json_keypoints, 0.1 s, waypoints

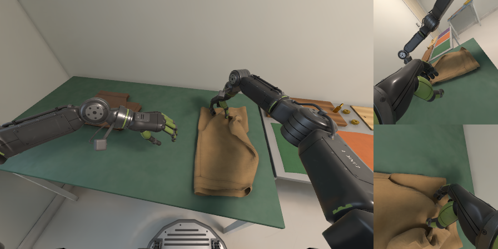R 633 -171 792, -21 -22 -95, 67 68 -31, 63, tips 15 8 124, 24 86 125, 6 85 125, -10 40 66, -22 39 59. L 391 74 905, 6 -34 -94, -12 93 -35, 39, tips 15 -20 125, 21 -75 125, 4 -74 126, -13 -74 121, -28 -77 109. Base. Head 0 48. Camera 102 1 1309, 67 0 -75, 0 -100 0
{"right": {"points": [658.0, -144.0, 906.7, 605.2, -198.9, 805.2, 660.3, -142.7, 779.8], "thumb": [14.9, 7.8, 124.4], "index": [23.8, 85.7, 125.0], "middle": [6.3, 85.4, 125.2], "ring": [-10.3, 40.0, 65.7], "little": [-21.7, 39.1, 59.3]}, "left": {"points": [383.7, 115.2, 1017.8, 386.9, 101.7, 894.9, 394.1, 46.4, 915.6], "thumb": [15.5, -19.8, 124.8], "index": [21.1, -74.5, 124.9], "middle": [3.9, -74.0, 125.7], "ring": [-12.8, -74.4, 121.4], "little": [-27.5, -76.7, 109.5]}, "base": [0.0, 0.0, 0.000], "head": [-0.001, 0.839]}

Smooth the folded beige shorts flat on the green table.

{"right": {"points": [657.2, -144.5, 905.6, 608.4, -195.3, 802.2, 655.5, -147.3, 780.5], "thumb": [14.9, 13.9, 124.4], "index": [23.8, 78.2, 125.0], "middle": [6.3, 79.3, 125.3], "ring": [-10.3, 39.9, 65.7], "little": [-21.4, 39.1, 59.4]}, "left": {"points": [384.2, 114.7, 1017.7, 387.2, 101.2, 894.8, 393.8, 45.5, 915.7], "thumb": [15.2, -19.2, 124.2], "index": [21.1, -74.6, 124.9], "ring": [-13.2, -73.7, 121.9], "little": [-27.0, -76.2, 109.4]}, "base": [0.0, 0.1, 0.000], "head": [0.007, 0.837]}
